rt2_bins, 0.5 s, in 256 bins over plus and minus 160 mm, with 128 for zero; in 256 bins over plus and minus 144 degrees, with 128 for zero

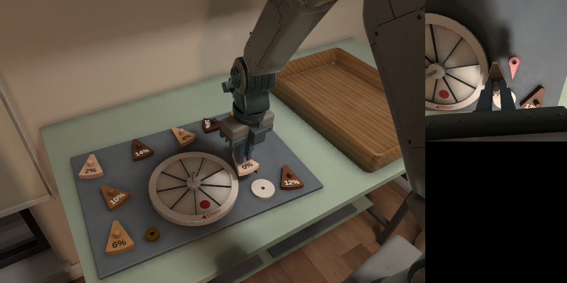R 502 -59 78, 0 0 -100, -6 -100 0, 12. Base. Camera 110 333 639, 58 -44 -69, -59 -81 3

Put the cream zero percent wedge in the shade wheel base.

0 114 213 128 128 128 125 255 128 128 128
